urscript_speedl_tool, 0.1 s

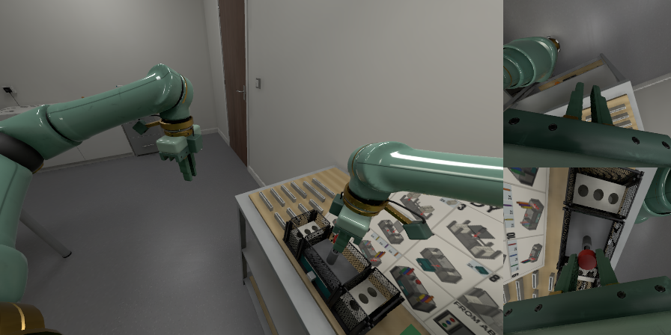R 210 360 229, 0 100 0, -63 0 -77, 28. L -167 268 367, 0 100 0, 22 0 98, 13. Base. Camera 522, 0 56 83, 100 0 0

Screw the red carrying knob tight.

speedl(in_tool([0.003, 0.003, 0.001, -0.07, -0.03, 1.98]), a=5) # right
rq_move(254) # right
speedl(in_tool([0.000, 0.000, 0.000, 0.00, 0.00, 0.00]), a=5) # left
rq_move(225) # left
set_base([0.000, 0.000, 0.00])
